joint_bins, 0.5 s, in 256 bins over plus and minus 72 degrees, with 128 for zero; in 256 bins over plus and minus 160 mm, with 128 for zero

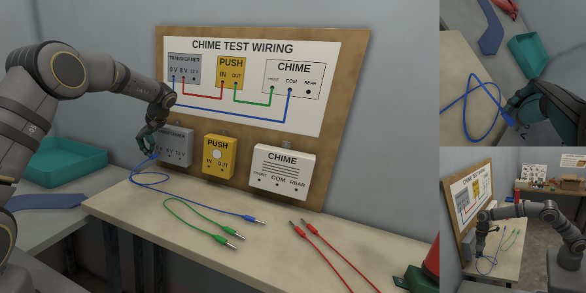R joints -18 37 -18 72 39 68 -106, 555 121 951, 19 -20 -96, -4 98 -21, 0, tips 11 44 99, 19 42 103, 3 49 105. Torso joints 502. Base. Camera -10 -356 1243, 88 35 -33, 40 -91 9

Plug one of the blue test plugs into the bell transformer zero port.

127 124 129 133 127 129 129 0 128 126 129 128 129 128 128 128 129 128 129 128 128
